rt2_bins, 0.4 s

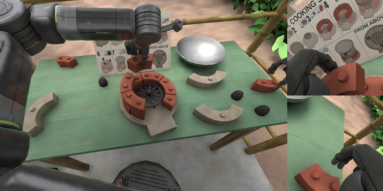R 619 -491 885, 0 0 -100, 100 7 0, 64, tips 15 7 124, 24 86 126, 6 86 125, -10 40 66, -21 39 60. L 520 115 975, -1 1 -100, -85 -53 0, 41, tips 15 -18 124, 24 -73 125, 6 -74 125, -10 -43 56, -22 -41 51. Base. Head 11 52. Camera 99 13 1341, 56 12 -82, 20 -98 -1

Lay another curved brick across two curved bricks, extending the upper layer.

0 128 128 128 128 128 128 85 128 128 128 128 128 128 128 128 128 128 128 128 128 128 128 132 128 108 127 126 126 187 128 128 128 128 128 128 128 128 128 128 128 128 128 128 128 128 128 128 128 128
